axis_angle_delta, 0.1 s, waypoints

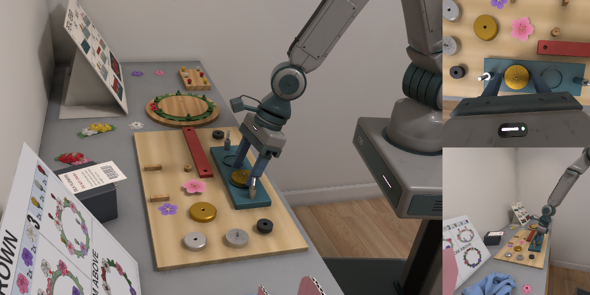R 517 157 53, 33 11 -94, 35 -94 1, 65. Camera 639 969 586, -7 -86 -50, -100 4 7

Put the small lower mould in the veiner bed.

position: 0.0 0.2 4.2; rotation: 0.24 -0.97 -0.02 0.1
